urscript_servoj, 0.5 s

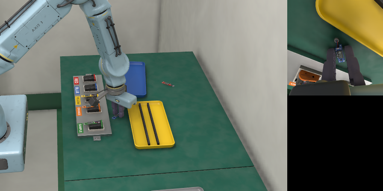R joints -14 44 6 119 -17 16 -17, 489 143 13, 6 3 -100, 69 -72 2, 16. Torso joints 524. Camera 320 -1234 960, 16 83 -53, 99 -16 4
servoj([-0.2399, 0.7627, 0.0990, 2.0815, -0.3044, 0.2797, -0.3018])
rq_move(197)
set_torso([0.524])

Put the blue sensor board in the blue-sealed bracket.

servoj([-0.2396, 0.7313, 0.1051, 2.0890, -0.3028, 0.3070, -0.3035])
rq_move(226)
